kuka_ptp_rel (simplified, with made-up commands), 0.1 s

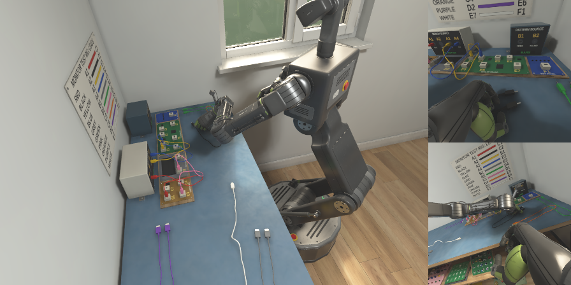R joints 6 36 -29 129 79 -58 29, 277 0 133, -49 72 -49, 82 57 0, 9, tips 18 30 106, 18 64 108, 7 43 74, -10 40 66, -21 39 59. L joints 47 31 -70 89 7 -93 145, 571 222 2, 52 -9 -85, -18 -98 0, 9, tips 17 -30 106, 18 -64 108, 6 -43 74, -10 -40 66, -22 -39 60. Torso joints 426. Base. Camera -378 1005 898, 56 -52 -65, -72 -68 -9

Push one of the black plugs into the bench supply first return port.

R: GRIP(9.4)
L: PTP_REL {A1 0.28, A2 -0.55, A3 0.11, A4 -1.18, A5 0.03, A6 0.55, A7 -0.32}
L: GRIP(8.7)
